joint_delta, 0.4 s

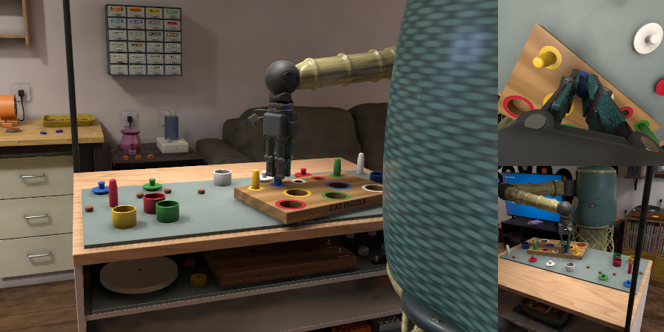R joints 92 46 81 117 88 83 -125, 647 -129 79, 0 0 -100, 28 -96 0, 16. Torso joints 616. Camera -240 675 380, 76 -61 -24, -62 -79 2

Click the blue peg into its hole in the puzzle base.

R488499498497489495500491 T498
